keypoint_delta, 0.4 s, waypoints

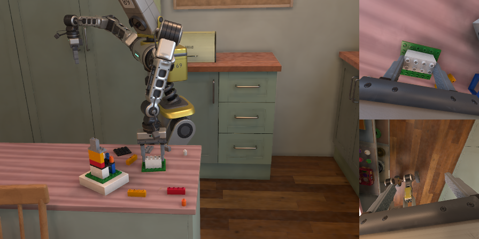R -578 422 2055, 0 100 0, -31 0 95, 110. L -124 681 1353, 0 100 0, -100 0 -4, 62. Base. Camera 725, -1 36 93, 100 3 0

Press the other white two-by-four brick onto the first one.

R500500497500499501500499501 L501513499508499502488500501 B500500500
